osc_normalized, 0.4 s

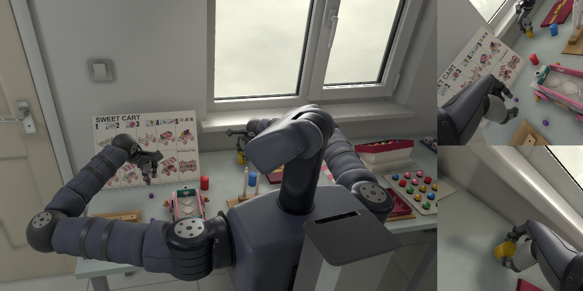R 756 -177 50, 0 0 -100, 99 -12 0, 31, tips 15 20 124, 24 66 126, 6 67 126, -10 40 66, -21 39 59. L 541 260 162, 1 0 -100, -82 57 0, 11, tips 15 -28 124, 16 -66 125, 6 -43 74, -10 -41 66, -21 -39 60. Base. Camera -391 323 868, 81 -27 -53, -30 -95 2

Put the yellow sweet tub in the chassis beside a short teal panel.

[-0.128, 0.123, 0.179, 0.000, 0.001, 0.114, 0.71, 0.006, 0.085, -0.015, -0.006, -0.038, -0.010, -0.002, -0.021, -0.013, 0.000, 0.001, -0.024, 0.004, 0.002, -0.023, 0.000, 0.000, 0.000, 0.000, 0.000, 0.000, 0.77, 0.000, 0.000, 0.000, 0.000, 0.000, 0.000, 0.000, 0.000, 0.000, 0.000, 0.000, 0.000, 0.000, 0.000, 0.000, 0.000, 0.000, 0.000]
